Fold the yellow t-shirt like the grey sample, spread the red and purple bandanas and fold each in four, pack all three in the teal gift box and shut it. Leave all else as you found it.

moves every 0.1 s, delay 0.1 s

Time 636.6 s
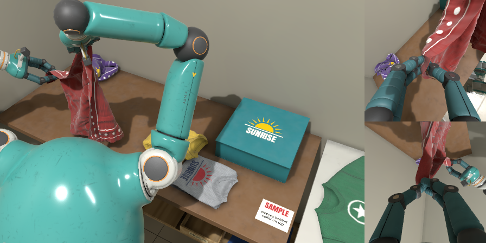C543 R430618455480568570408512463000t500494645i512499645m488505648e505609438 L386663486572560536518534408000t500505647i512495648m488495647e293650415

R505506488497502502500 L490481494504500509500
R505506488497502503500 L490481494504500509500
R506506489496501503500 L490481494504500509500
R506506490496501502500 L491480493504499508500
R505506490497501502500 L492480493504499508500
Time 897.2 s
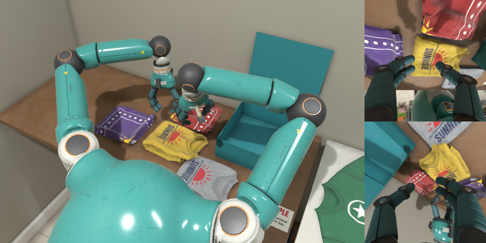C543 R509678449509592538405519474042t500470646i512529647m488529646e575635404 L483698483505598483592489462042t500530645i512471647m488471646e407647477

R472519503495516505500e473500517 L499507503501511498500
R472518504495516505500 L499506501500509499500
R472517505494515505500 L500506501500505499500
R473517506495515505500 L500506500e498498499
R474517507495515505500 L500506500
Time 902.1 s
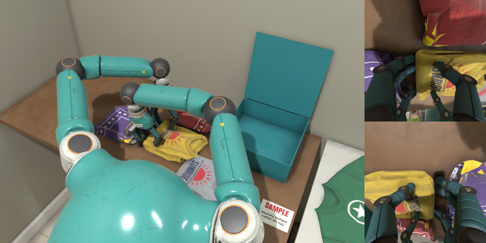C543 R469720462517598506416511552042t500470646i512529647m488529646e525655426 L482720484505599483585487449042t500530645i512471646m488471646e406656479

Rt500505500i500495500m500495500 L500503500499500501500t500495500i500504501m500505500
Rt500505500 L500503500500500501500
Rt500505500i500495500m500495500 L501503499500500501500t500495500m500505500
Rt500505500i500495500m500495500 Lt500495500i500505500m500504500
Rt500505500i500496500m500495500 L500502500t500495500i500505500m500504500
R500503501t500506500i500496500m500495500 Lt500495500i500505500m500504500
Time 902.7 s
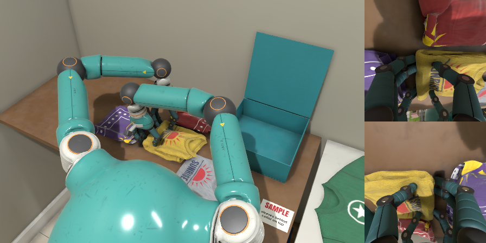C543 R469720462517598505416512552031t500475646i512523646m488523646e525655426 L482720484503599484585489449032t500525645i512475646m488477646e407656479

Rt500506499i500496500m500495500 L499502500t500495500i500504500m500504500
R500502500t500506499i500496500m500495500 L499503500t500495500i500504500m500504500
Rt500501499i500496500m500495500 Lt500494500i500505500m500504500
Ri500496500m500495500 Lt500494499m500504500
Ri500495500m500495500 Lt500499499i500505500m500505500
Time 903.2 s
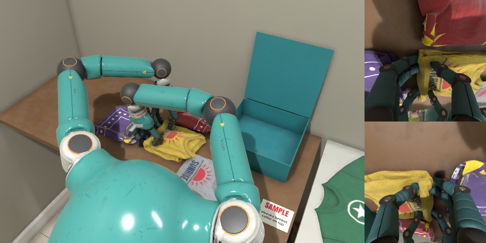C543 R469720462517598505416512552021t500479646i512518646m488516647e525655426 L483720484504599483585488449022t500521646i512481646m488482646e407656479

R500503501m500495500 Li500505500m500505500
Rt500499500i500495500m500494500 Li500505500m500505500
Ri500495500m500494500 L499503500i500505500m500505500
R500502500i500495500m500494499 Lt500499500i500506500m500506500
Ri500495500m500493499 L500503500t500499500i500506500m500506500
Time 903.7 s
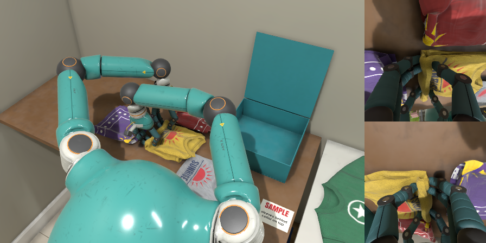C543 R469720462517598505416512552018t500477645i512512647m488511647e525655426 L482720484504599483585488449018t500521645i512486647m488487647e407656479

Ri500494499m500493499 Li500506499m500507499
R500503500t500499500i500494499 Lt500499500i500507499m500508499
Ri500494499m500494499 Li500507499m500508499
Ri500495500m500495500 Lm500508499
Ri500494500 Li500507500
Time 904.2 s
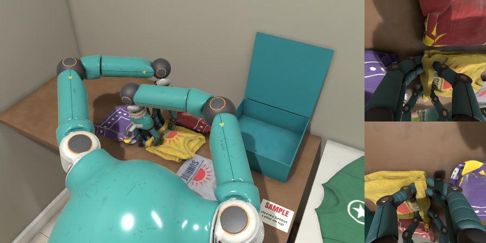C543 R469721462517598505416512552013t500475645i512507647m488504647e525655426 L482720484504599483585488449013t500523646i512492647m488493648e407656479

Ri500498499m500498499
Rt500510498i500492496m500492496 L500503500t500496499i500503498m500504498
Rt500518494i500487493m500486493 Lt500487496i500509495m500510495
Rt500522492i500483491m500484491 Lt500479492i500514492m500516492
Lt500476490i500517491m500518491
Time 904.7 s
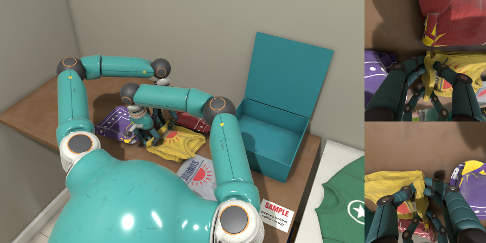C543 R469721462517598505416512552007t500477645i512502646m488500646e525655426 L482720484504599483585488449009t500523646i512496647m488498647e407656479

Ri500487493
Rm500485492 Li500515492
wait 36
R500501500499499501500 L499501501
R500500500 L499500501499500501500
R500498501499499501500 L500499500
R500497501 L500497500500500500500
